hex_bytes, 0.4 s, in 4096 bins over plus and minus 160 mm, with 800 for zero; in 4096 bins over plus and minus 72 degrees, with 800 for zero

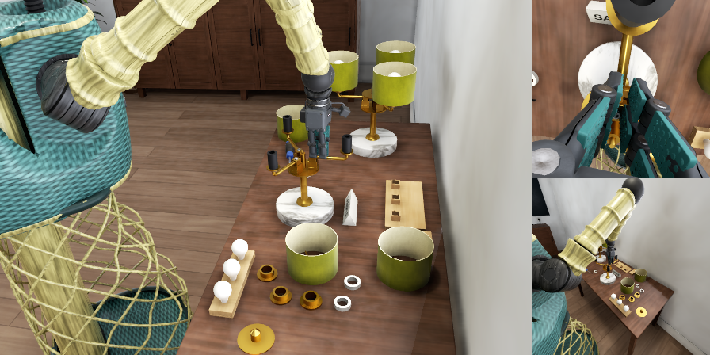R 100 716 1255, 0 100 1, -36 1 -93, 10. Base. Camera 937, -4 53 84, 100 7 0

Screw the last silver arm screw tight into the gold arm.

7B18A68027FE802D40FFF800800800
